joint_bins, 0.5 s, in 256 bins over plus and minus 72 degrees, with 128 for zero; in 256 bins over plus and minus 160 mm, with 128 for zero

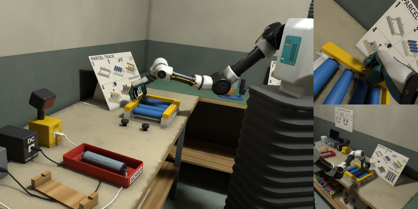R joints 31 18 71 1 -68 24, 587 -423 63, -1 0 -100, 88 -48 0, 29, tips 16 23 125, 21 68 125, 4 68 126, -12 67 122, -27 65 109. Torso joints 421. Base. Camera 829 901 479, -24 -92 -30, -97 22 10

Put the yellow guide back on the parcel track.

128 128 128 128 128 128 137 127 122 127 128 136 128 128 135 127 128 136 127 128 139 129 128 128 128 128
